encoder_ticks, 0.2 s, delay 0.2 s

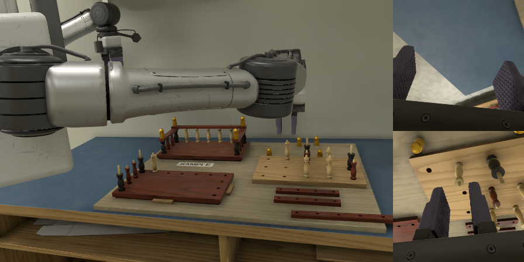R joints 84 12 -83 61 83 -92 3, 650 -64 114, -1 0 -100, 71 -71 0, 26. L joints 153 84 -127 129 111 -106 46, 322 404 293, 0 0 -100, 0 -100 0, 94. Torso joints 260. Base. Camera 24 -777 379, 43 86 -26, 88 -46 -8
3002,2190,1099,2742,2987,1000,2082,26,3786,3009,603,3517,3307,838,2569,94,260,0,0,2048

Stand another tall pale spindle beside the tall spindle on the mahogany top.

2992,2187,1095,2735,2977,1013,2079,26,3786,3009,603,3517,3307,838,2569,94,260,0,0,2048
